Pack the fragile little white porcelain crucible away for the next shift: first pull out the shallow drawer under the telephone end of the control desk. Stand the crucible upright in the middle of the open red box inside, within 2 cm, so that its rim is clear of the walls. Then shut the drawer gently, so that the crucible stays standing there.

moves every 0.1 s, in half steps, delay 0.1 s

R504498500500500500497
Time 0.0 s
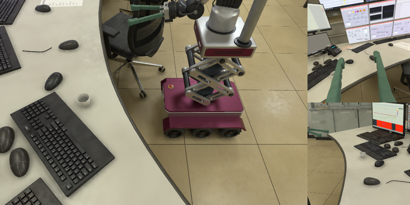C552 R479617456402518504503496600096e586528466

R508508488496500498500
R511524472490500496493
R517544452482498492500
R523560434476496491495
R526568425472496489500
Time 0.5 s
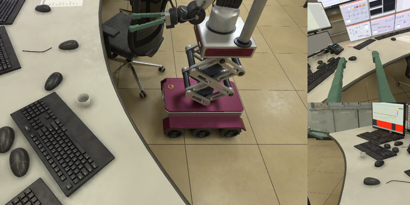C552 R481624448402522501502506600084e585530462

R528570423472498487495
R526568423472496487500
R526570423470496487495e471548451
R526570425470496487500
R528570421470496487494
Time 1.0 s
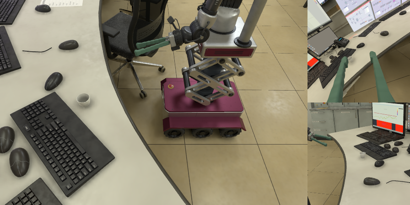C552 R488644427406532491502532595073e583540449

R526568423470496487500
R526568423468494485495
R528570423468494485500
R526568425470496487495e461558467
R528570421468496487500e461564465
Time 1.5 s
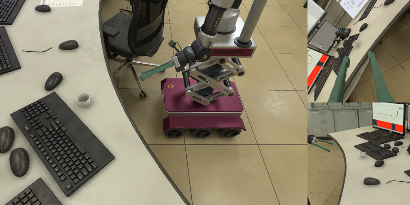C552 R495663407411540478505558581058e577552439

R528570423468494487495e457564471
R526570423468494485500e451568475
R526568425470494487495e456570477
R526566425470494487500e460574477
R528570423470496487495
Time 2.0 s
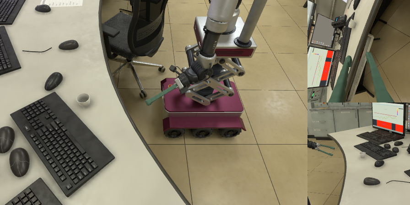C552 R502682386417542463512578561047e571569430

R526566423470496487500
R526568423470494487494
R524568423470494487500
R522566424470494489494
R506566424472494489500
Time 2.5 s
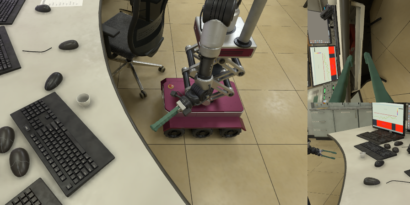C552 R508702365423539449521590537032e566590423

R480560426472494489500
R467548439476496489500
R463528459484496492500
R478510478492496496500
R490502492498496498497
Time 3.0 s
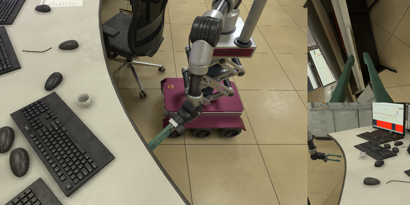C552 R502714349427534440529594519030e559612423

R500496498500498500500
R502496500
hold
hold
hold
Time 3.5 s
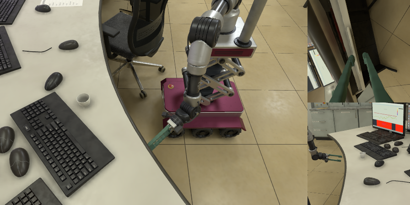C552 R501715348428534439529594519027e558613423

hold
hold
R504496500
hold
hold
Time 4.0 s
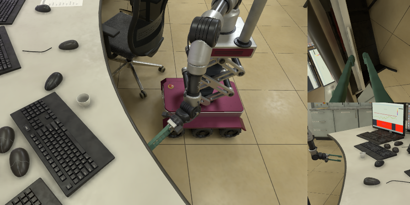C552 R501714348428534439529594519027e558613423

hold
R494496494
R484494486
R476494481
R474496481
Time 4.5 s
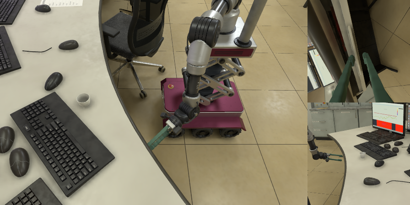C552 R499714346428534439529594519027e558613424

R476500483
R480502486
R486502490
R492500494500500500473
hold
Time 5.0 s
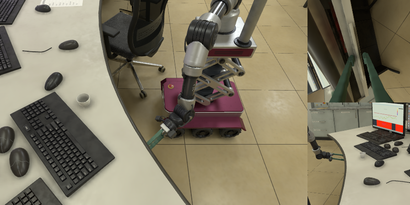C552 R493714342428534439529594519027e556616424

R500498500
hold
hold
R506502504500500498500
R514502510500500498500
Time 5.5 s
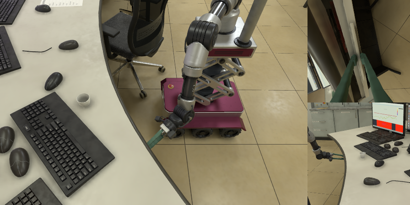C552 R493714342427533439527595518009e557617424

R534500523500500498500
R559500539
R575500550
R581500554500500498500
R585500556
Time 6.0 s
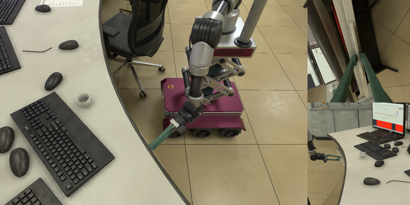C552 R506714350427531439526595518008e560613423

R583498556
R585498558
R583498558500500500500
R585498560500502500500
R581498558
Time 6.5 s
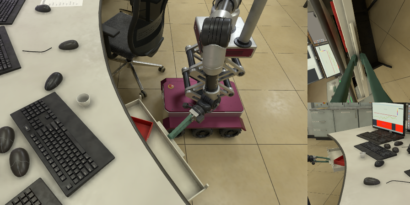C552 R530714365427531439525595518008e568610419

R579496556
R575496552
R557496543
R539496529500504500500
R520496518
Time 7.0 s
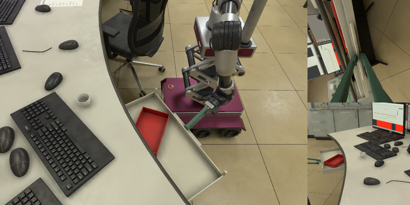C552 R549714377427531439525595518008e577612416

R508496510
hold
hold
R502498502500500500500
hold
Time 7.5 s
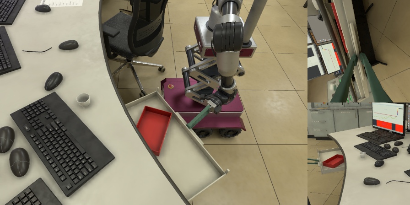C552 R551714378426531440525595518008e579613416

hold
hold
R502498500500500500500
hold
hold
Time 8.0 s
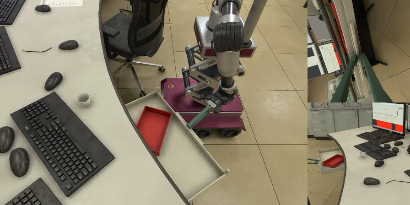C552 R551714378426530440525595518008e579613415

hold
R502498500500500500522
hold
hold
hold
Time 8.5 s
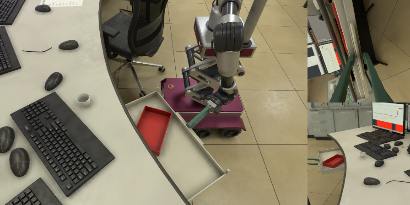C552 R551714378426530440524595518030e579613415

hold
R512494510500502498500
R528488521500502498504
R528468519506498502500
R514442508514494506506
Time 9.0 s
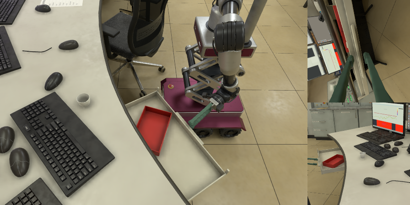C552 R554713381426531441526595518034e580612415

R492424504522490510500
R474420507528488513504
R450434509528488513500
R424452514528488511504
R406464516528486511500
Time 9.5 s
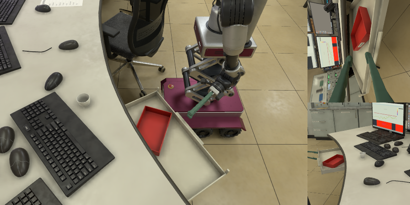C552 R547694383429538440513590541046e579588419

R402470516528486511504
R402474518528488511500
R404476518528488511503
R400474516530486511500
R404474516528486511504e457462543
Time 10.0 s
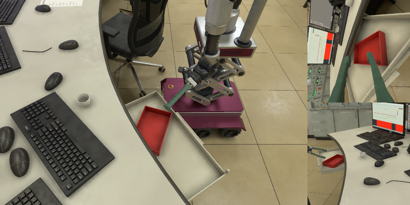C552 R519687388432546443497576565054e567572430

R408474516526488511500
R414476516526488509500
R414478514526488509504e417482566
R410476516526488511500e386488592
R404474516526486511504e392494594
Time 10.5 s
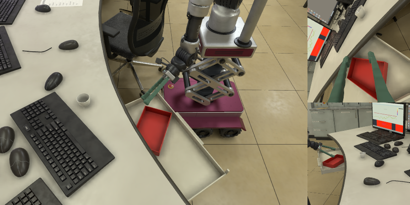C552 R494681392433553447481556581062e557562442

R404472516528486511500e420498578
R404472514528486511504e441504559
R402474516528486511500e455510543
R400474518528486511504e459516533
R402472516528486511500e457522533
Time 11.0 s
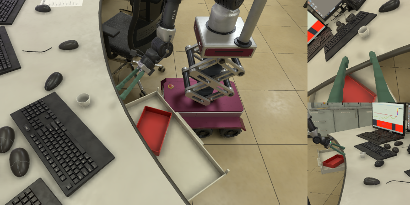C552 R466674396433559454465530589073e541558459

R402474516526486511504e453532529
R402480514526486509500e452542519
R410486508524488509500e456550505
R436504495518490508500e462560491
R462516491510494506500e470560485
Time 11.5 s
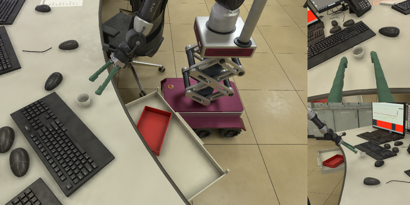C552 R440669399433563461453505588078e534562464

R484512492504498504500e478548488
Re482532496
hold
hold
R494518488500500502500e474550495
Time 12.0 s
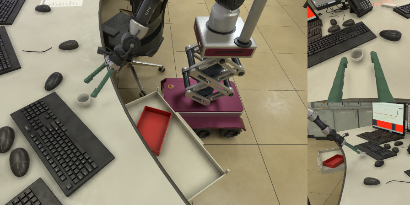C552 R436671398433563461451501587078e532566463

R482534476502498502500e466574487
R473542473e468584479
R473536475500498502500e475582475
R476528481
R480522484
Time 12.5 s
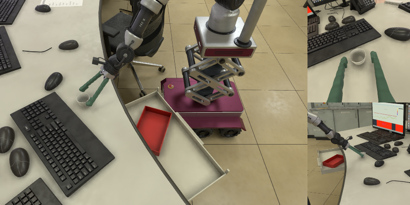C552 R430680392432563461450499586078e529577459

R486512492
R494506496
hold
R502498502
R502498504500500500472
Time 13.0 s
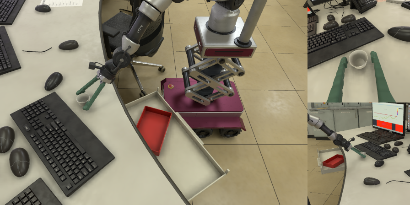C552 R427683390432563461450499586078e528584456

hold
hold
hold
hold
R504498502500502500492
hold
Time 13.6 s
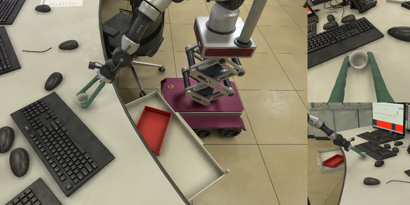C552 R427683390433563461450499586056e528584456

hold
hold
hold
R502498504
R502498506
hold
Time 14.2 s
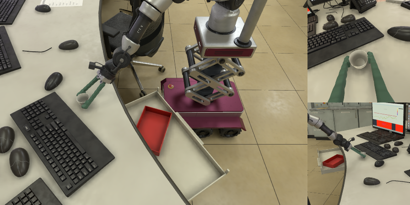C552 R427683390432563462450499587056e528584455

R502498504
hold
hold
R504478502
R510458500
R536448495500498500500
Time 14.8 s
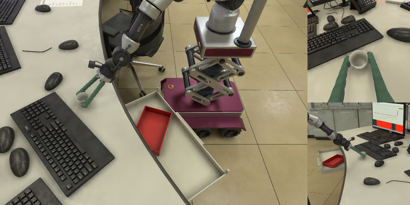C552 R427680390432562461450499587056e528583456

R562454489
R582470484500498500500
R598488478500498500500
R602500476500498500500
R600502476500496500500
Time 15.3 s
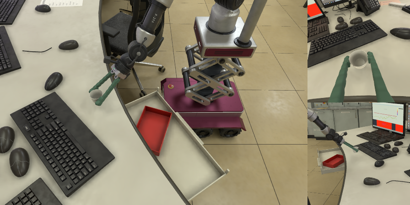C552 R447672385433562459448500585056e536568456

R600500476e524492480
R604500476500496498500e529492475
R603498474e530492477
R602500476502496500500e528496477
R598498476
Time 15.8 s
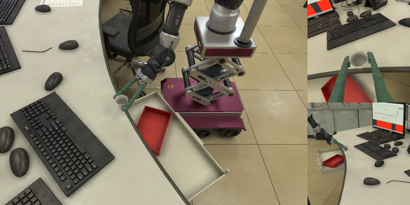C552 R474673379435562457445500584056e547561451

R600500476500498500500
R602506476500496500500
R594520478
R572550480500498500500
R548578487500498500500
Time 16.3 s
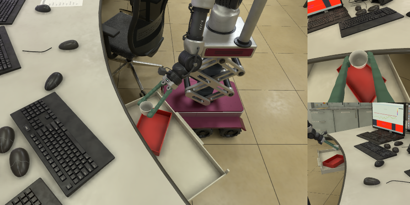C552 R499676373436562455443500582056e558558444

R522592494
R510596498
R504584500
R502570502e470574485
R502552502
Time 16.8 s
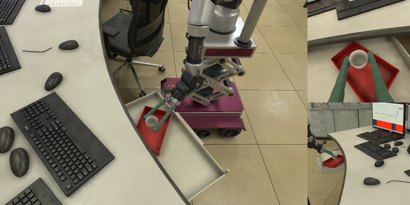C552 R503701371436562455442499582056e554577435

R504534500
R502516500
R502504500
hold
hold
hold
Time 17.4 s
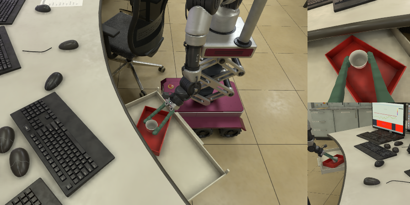C552 R503707372436562455442500582056e553585432

hold
R502498498
hold
R502498498
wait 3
R502502500
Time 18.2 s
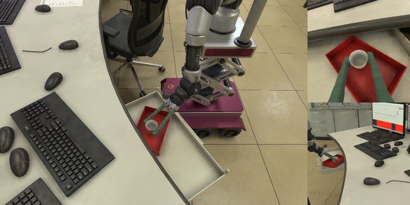C552 R503707371436562455442500582056e553585432

R502508498
R502510498
R502508500
R502504500
R502504500
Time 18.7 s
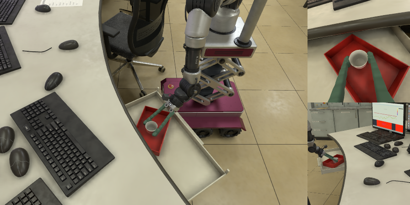C552 R503709371436562455442500582056e553586432

R502506500
R502498502
hold
R502498500
hold
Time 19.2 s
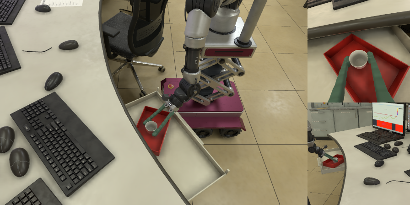C552 R503710371436562455442500582056e552587432

hold
hold
R502498500500500500512
hold
hold
hold
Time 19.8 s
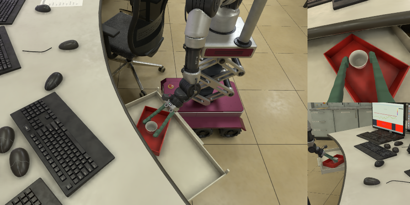C552 R503709371436562455442500582068e552587432

R504496500
R514480508
R528458517500500500497
R547444525
R565440527500500500490
R582460522502502500500
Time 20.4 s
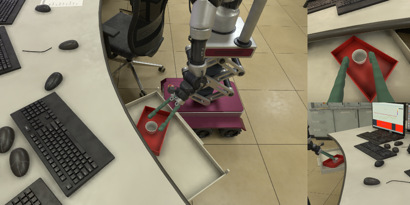C552 R511700375436562455442500581060e555579433

R596484518502504498489
R604498514502504498500
R604500514502504498489
R602504512502504498500
R600510512502504498488
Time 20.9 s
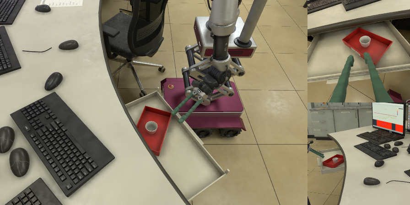C552 R537697380437564457444500583033e568571430

R588534512502504500500
R570558511502504500494
R546568507
R522560506
R508536504
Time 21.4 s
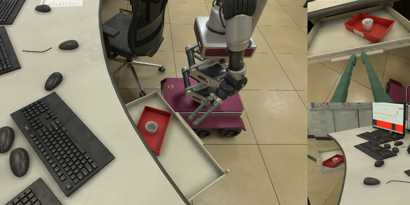C552 R555709383436565460446499584016e579582421

R502512502
hold
hold
R492500492
R482500484
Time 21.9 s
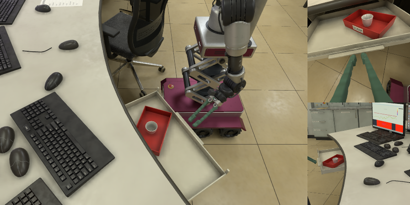C552 R555713383436565460446499584016e579587420

R468500477498498498500
R457500471
R437500459
R423500450
R419500446500500500500
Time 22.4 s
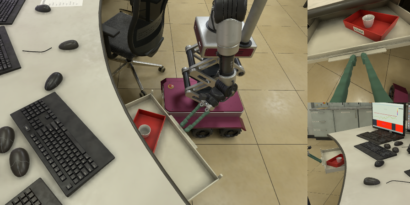C552 R543713375437566459446500584016e574587421

R417502444
R419502446
R419500448
R419500446
R419500448
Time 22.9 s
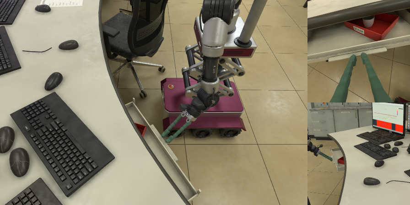C552 R520713360437566459446500584016e565590424

R421500448
R427500452
R439500459
R455500469
R474500481
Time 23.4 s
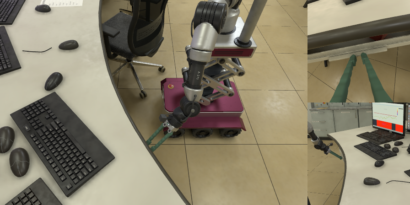C552 R500713347437566459446500584016e560598424

R486500488
hold
hold
R502500500
hold
hold
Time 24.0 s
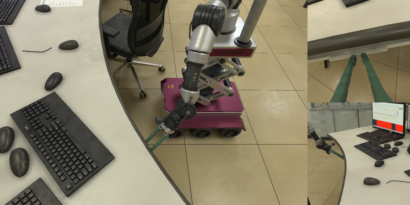C552 R497713345437566459446501584016e559601424

R500500500
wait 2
R498500500
R498500498
hold
R500500500
R500500500
hold
R498500498
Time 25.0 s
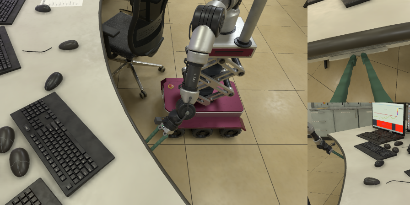C552 R496713344437566459446501584016e559602424

hold
hold
R498500498
hold
R502498502
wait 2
